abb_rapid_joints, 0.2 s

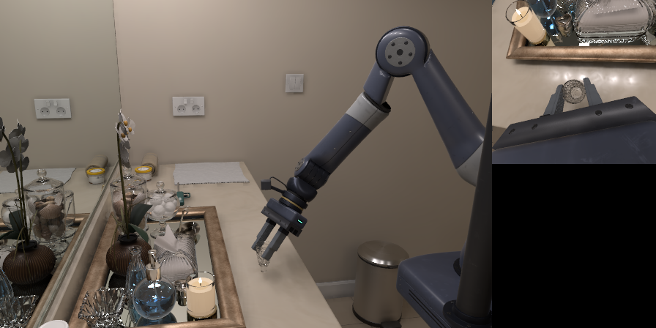R joints -54 45 98 69 33 66, 261 464 891, -20 58 -79, 94 33 1, 38. Torso joints 518. Camera -607 652 1363, 95 -16 -28, -17 -99 1
MoveAbsJ [-53.6,44.6,98.1,68.6,33.0,65.6], vmax, fine, tool0;
g_MoveTo 38.0;
Set_torso [517.9];

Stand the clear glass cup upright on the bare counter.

MoveAbsJ [-53.4,46.1,98.3,70.8,32.4,62.6], vmax, fine, tool0;
g_MoveTo 33.4;
